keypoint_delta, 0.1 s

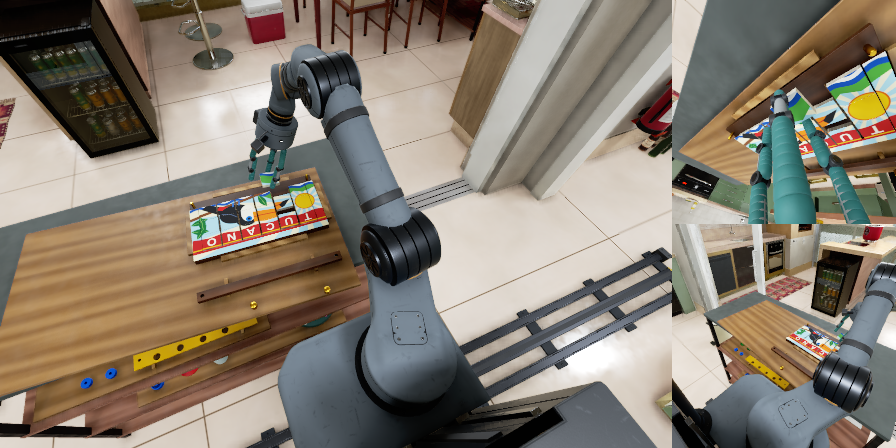R -211 681 637, -35 93 -11, 88 36 30, 58. Base. Camera 767, 0 82 57, 100 0 0

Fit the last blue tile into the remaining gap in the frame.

R498499498507504503494498499 B500478500
